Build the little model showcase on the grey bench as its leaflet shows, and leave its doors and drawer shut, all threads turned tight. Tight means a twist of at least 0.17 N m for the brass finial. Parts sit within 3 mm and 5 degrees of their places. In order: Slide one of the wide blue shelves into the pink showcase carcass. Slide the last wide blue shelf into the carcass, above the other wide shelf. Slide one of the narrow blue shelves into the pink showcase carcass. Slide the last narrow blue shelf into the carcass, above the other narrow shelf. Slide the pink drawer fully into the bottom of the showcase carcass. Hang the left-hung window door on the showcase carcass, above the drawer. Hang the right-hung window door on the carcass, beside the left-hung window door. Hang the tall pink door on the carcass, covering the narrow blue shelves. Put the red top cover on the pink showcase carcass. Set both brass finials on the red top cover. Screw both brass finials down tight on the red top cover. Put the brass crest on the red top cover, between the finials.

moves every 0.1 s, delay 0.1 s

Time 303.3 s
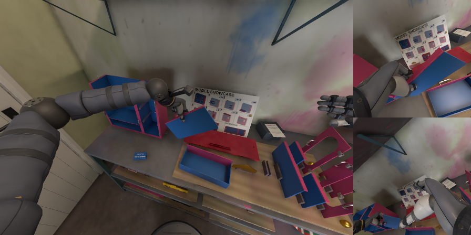C543 R594549306423533555559504581096t515488623i521606624m504606625r487607622l472604602e621608234 L506599352529593478474486405000t514462624i524450625m506448625r490457556l478458551e409559312

L464497494480474493500e479528487
L456498495478472491500e473527482
L451499495478471488500e468529475
L448500495480471485500e464529468
L447500493482472484500e463528462
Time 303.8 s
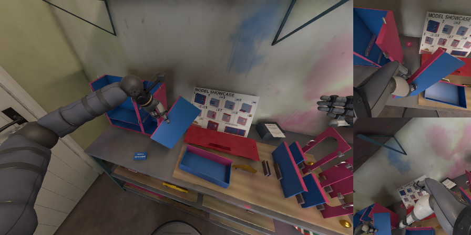C543 R594549306423533555559504581096t515488623i521606624m504606625r487607622l472604602e621609233 L484598349561573469516450415000t514462624i524450625m506448625r490457556l478458551e394575300

L450500491484475484500e466525459
L454499490487479483500e469520457
L459498490490482484500e472515457
L463497489492484485500e475510458
L467496489493486486500e478505460
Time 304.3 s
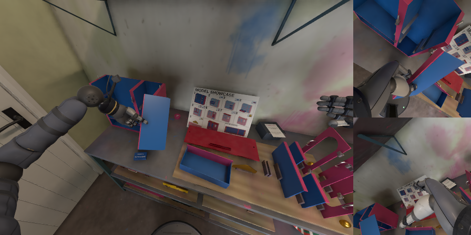C543 R594549306423533555559504581096t515488623i521606624m504606625r487607622l472604602e621609233 L461597344589544485527425439000t514462624i524450626m506448625r490457556l478458551e377585277

L470496489495488487500e482503462
L474495489496490489500e485500465
L478495489497492490500e487497469
L482495490498494491500e489495472
L485495490498495492500e491494476
